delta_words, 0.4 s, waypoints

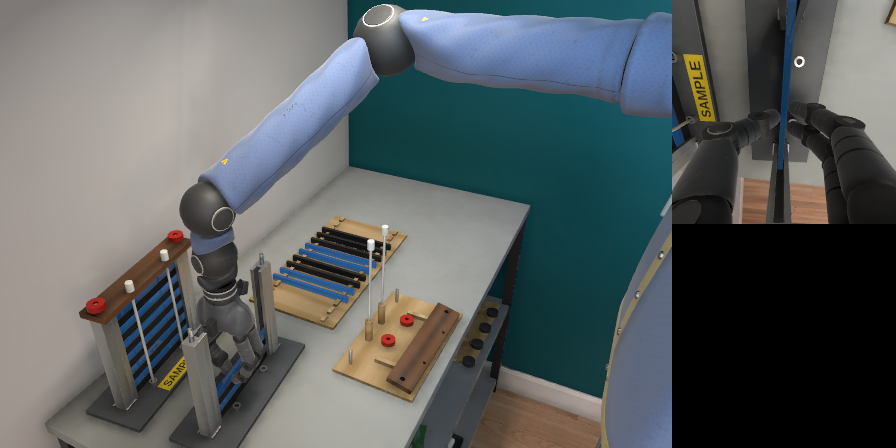R -215 822 828, 1 100 1, 92 0 -38, 9, tips 0 -17 177, 15 15 177, -15 15 178. Base. Camera 907, -1 52 86, 100 2 0

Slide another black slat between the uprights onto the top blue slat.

R up 3 open 7t500497500i500503500m500504500 B500500500
